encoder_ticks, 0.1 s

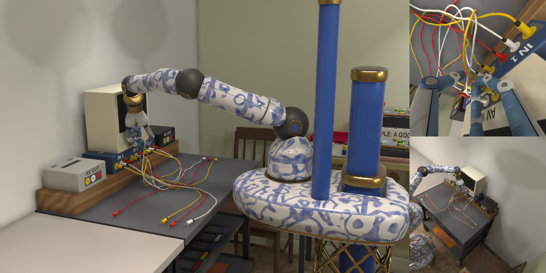R joints -26 64 -64 64 43 68 -26, 674 -88 163, 10 -28 -96, 100 2 9, 15, tips 0 -34 147, 6 -1 143, -7 -1 143. Torso joints 543. Base. Camera -211 1329 608, 38 -89 -25, -92 -39 -2
1747,2778,1319,2776,2538,2825,1753,15,0,-34,147,6,-1,143,-7,-1,143,543,0,0,2048

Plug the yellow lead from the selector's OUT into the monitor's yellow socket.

1747,2778,1319,2776,2538,2825,1753,13,0,-34,147,-5,-2,137,4,-2,137,543,0,0,2048
